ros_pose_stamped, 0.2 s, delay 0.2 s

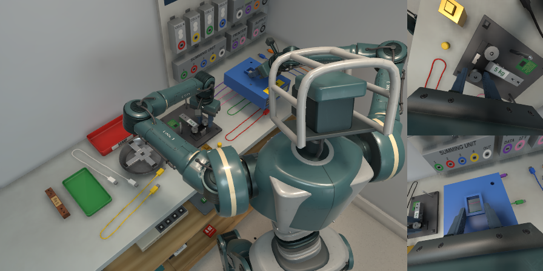R 585 -73 180, 61 34 -71, 49 -87 1, 41. L 475 165 65, 0 0 -100, 68 73 0, 35. Base. Camera -384 357 1003, 64 -14 -76, -23 -97 -2
right_pose: {position: {x: 0.5854, y: -0.0734, z: 0.1800}, orientation: {x: -0.895, y: -0.236, z: -0.368, w: 0.092}}
right_gripper: {position: 0.0406}
left_pose: {position: {x: 0.4748, y: 0.1651, z: 0.0650}, orientation: {x: 0.366, y: 0.931, z: -0.001, w: 0.001}}
left_gripper: {position: 0.0350}
base: {forward: 0.0000, left: 0.0000, turn_left: 0.000}

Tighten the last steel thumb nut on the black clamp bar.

right_pose: {position: {x: 0.5851, y: -0.0734, z: 0.1808}, orientation: {x: -0.894, y: -0.236, z: -0.368, w: 0.092}}
right_gripper: {position: 0.0308}
left_pose: {position: {x: 0.4755, y: 0.1651, z: 0.0654}, orientation: {x: 0.167, y: 0.986, z: -0.001, w: 0.001}}
base: {forward: 0.0001, left: 0.0002, turn_left: 0.000}
